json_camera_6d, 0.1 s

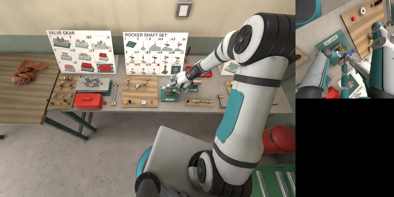R 166 -78 905, -44 32 84, -8 -94 32, 26, tips 0 -21 146, 98 -32 140, 13 17 147, -13 17 146, -98 -31 141. Base. Camera 1705, 0 -44 -90
{"arm": {"position": [0.166, -0.078, 0.905], "rotation": [-0.893, -0.075, -0.444, -0.081, -0.943, 0.322], "gripper": 0.026, "thumb": [0.000, -0.021, 0.146], "index": [0.098, -0.032, 0.140], "middle": [0.013, 0.017, 0.147], "ring": [-0.013, 0.017, 0.146], "little": [-0.098, -0.031, 0.141]}, "base": [0.000, 0.000, 0.000]}

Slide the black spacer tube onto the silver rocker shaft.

{"arm": {"position": [0.166, -0.079, 0.905], "rotation": [-0.893, -0.075, -0.444, -0.081, -0.943, 0.322], "gripper": 0.027, "thumb": [0.000, -0.022, 0.146], "index": [0.109, -0.036, 0.132], "middle": [0.013, 0.019, 0.147], "ring": [-0.013, 0.017, 0.147], "little": [-0.110, -0.036, 0.132]}, "base": [0.000, 0.000, 0.000]}
